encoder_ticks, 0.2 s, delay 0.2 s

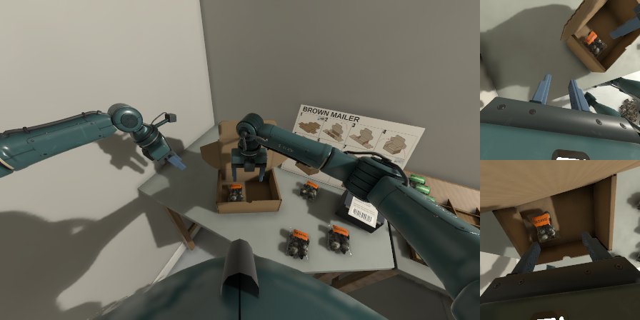R joints 68 14 -72 81 -113 98 -119, 491 -29 121, 0 0 -100, 2 -100 0, 82. L joints 83 56 -86 99 93 -66 -14, 510 209 177, 19 -35 -92, -83 -55 4, 35. Torso joints 427. Base. Head 0 43. Camera 112 0 560, 73 0 -68, 0 -100 0
2822,2204,1229,2970,758,3166,695,82,2988,2680,1066,3177,3108,1293,1890,35,427,0,0,2048,2047,2537

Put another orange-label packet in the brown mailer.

2774,2406,1279,3178,793,3199,738,82,2987,2680,1066,3178,3107,1293,1890,35,428,0,0,2048,2047,2537
